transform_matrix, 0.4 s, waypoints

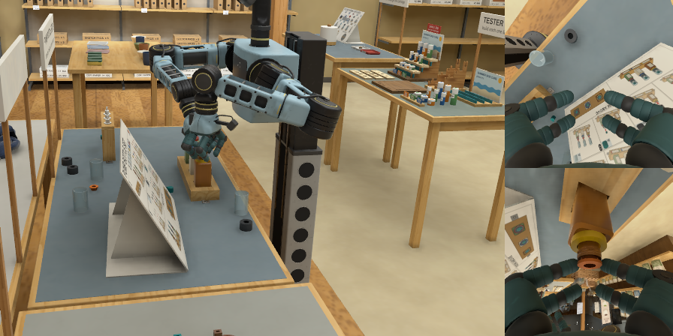R 252 201 142, -25 58 -77, -92 -39 0, 22, tips 19 -18 109, 19 20 109, -19 16 107, -19 -17 107. L 297 408 200, 0 0 -100, 65 76 0, 34, tips 19 25 109, 19 -25 110, -19 -25 110, -19 25 110. Base. Camera 549 1826 728, -24 -90 -35, -97 24 5
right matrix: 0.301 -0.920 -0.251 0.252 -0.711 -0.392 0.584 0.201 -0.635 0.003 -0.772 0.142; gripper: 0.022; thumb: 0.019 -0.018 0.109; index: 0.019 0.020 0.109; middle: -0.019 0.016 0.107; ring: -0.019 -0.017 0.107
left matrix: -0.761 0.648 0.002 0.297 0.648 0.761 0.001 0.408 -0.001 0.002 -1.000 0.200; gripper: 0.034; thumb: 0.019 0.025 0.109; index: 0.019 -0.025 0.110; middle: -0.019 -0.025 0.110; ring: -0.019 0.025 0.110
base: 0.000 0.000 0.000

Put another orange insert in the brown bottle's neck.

right matrix: 0.301 -0.920 -0.251 0.252 -0.711 -0.392 0.584 0.200 -0.636 0.003 -0.772 0.140; gripper: 0.023; thumb: 0.019 -0.020 0.109; index: 0.019 0.022 0.109; middle: -0.019 0.018 0.107; ring: -0.019 -0.019 0.107
left matrix: -0.761 0.649 0.003 0.297 0.649 0.761 0.003 0.407 0.000 0.004 -1.000 0.200
